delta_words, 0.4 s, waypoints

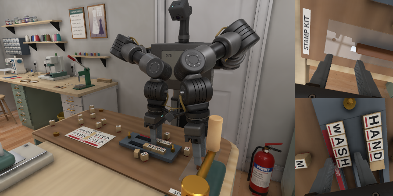R 30 389 659, 0 100 -1, -52 0 -85, 36. L 157 347 478, 11 99 -10, 52 3 85, 40. Base. Camera 433, -1 30 95, 100 2 0

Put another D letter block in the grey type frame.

R left 1 up 5 away 1 tipaway 0 L right 0 B500500500
